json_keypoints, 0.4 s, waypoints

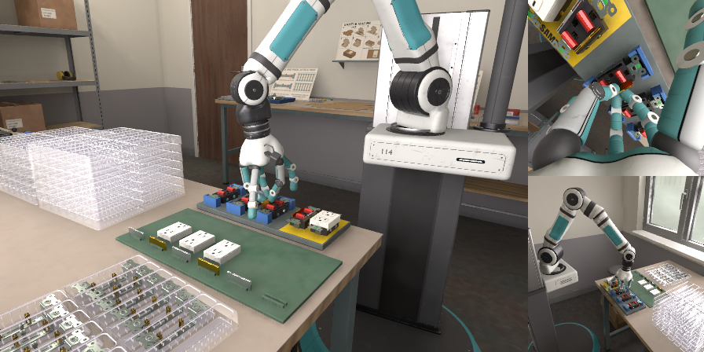R 370 -277 804, -12 15 -98, -17 -98 -13, 5, tips 0 -4 145, 112 -37 129, 8 11 147, -7 11 146, -68 -22 147. Base. Camera 1071 61 1103, -85 -43 -30, -45 89 0
{"arm": {"points": [383.7, -294.8, 922.1, 371.9, -264.6, 805.9, 367.7, -288.8, 802.7], "thumb": [0.0, -4.1, 145.4], "index": [112.1, -36.6, 129.3], "middle": [7.9, 11.5, 146.6], "ring": [-7.2, 10.9, 146.5], "little": [-68.0, -22.4, 146.9]}, "base": [0.0, 0.0, 0.000]}

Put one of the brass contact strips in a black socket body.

{"arm": {"points": [365.8, -292.5, 918.2, 368.8, -267.0, 800.5, 365.6, -286.6, 797.9], "thumb": [0.0, -1.3, 143.8], "index": [111.5, -36.4, 129.7], "middle": [7.6, 8.5, 145.2], "ring": [-5.5, 6.1, 144.1], "little": [-67.7, -22.4, 146.9]}, "base": [0.1, 0.0, 0.000]}
